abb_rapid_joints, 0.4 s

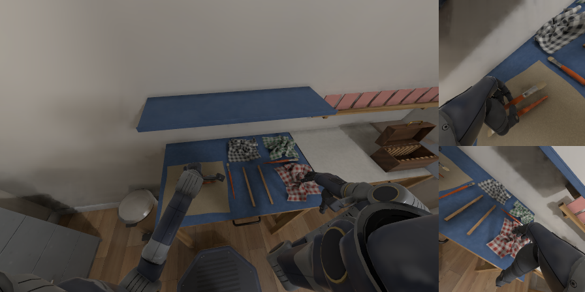R joints 30 6 38 129 34 -115 -48, 277 -385 921, 0 0 -100, 100 0 0, 96, tips 15 -12 123, 21 106 124, 4 106 125, -13 107 122, -28 104 102. L joints -25 8 -9 103 -21 -76 33, 456 32 831, 7 0 -100, -100 1 -7, 1, tips 18 -34 106, 19 -56 108, 6 -45 64, -10 -41 58, -22 -41 52. Torso joints 584. Base. Head -9 49. Camera 109 -13 1442, 65 -10 -75, -15 -99 0
T_ROB_R: MoveAbsJ [30.4,6.5,37.7,129.4,33.6,-115.2,-48.5], vmax, fine, tool0;
T_ROB_R: g_MoveTo 96.0;
T_ROB_R: Set_thumb [14.9,-11.9,123.1];
T_ROB_R: Set_index [21.1,105.6,124.2];
T_ROB_R: Set_middle [3.9,106.2,125.3];
T_ROB_R: Set_ring [-12.5,106.7,121.6];
T_ROB_R: Set_little [-28.2,104.4,102.2];
T_ROB_L: MoveAbsJ [-24.8,7.8,-9.3,103.0,-21.0,-75.7,32.7], vmax, fine, tool0;
T_ROB_L: g_MoveTo 1.2;
T_ROB_L: Set_thumb [17.9,-34.4,105.8];
T_ROB_L: Set_index [19.0,-56.4,107.7];
T_ROB_L: Set_middle [6.5,-44.8,64.2];
T_ROB_L: Set_ring [-10.4,-41.5,57.9];
T_ROB_L: Set_little [-21.6,-41.0,52.4];
Set_torso [583.7];
Set_base [0.0,0.0,0.0];
Set_head [-8.5,48.7];

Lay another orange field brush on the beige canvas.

T_ROB_R: MoveAbsJ [30.3,6.5,37.6,129.4,33.6,-115.1,-48.4], vmax, fine, tool0;
T_ROB_L: MoveAbsJ [-25.4,1.0,-10.1,108.6,-22.8,-75.1,33.9], vmax, fine, tool0;
T_ROB_L: g_MoveTo 0.0;
T_ROB_L: Set_thumb [18.2,-35.6,104.7];
T_ROB_L: Set_index [19.6,-52.1,105.6];
T_ROB_L: Set_ring [-10.5,-41.7,57.6];
T_ROB_L: Set_little [-21.3,-41.0,52.4];
Set_head [-8.6,48.7];
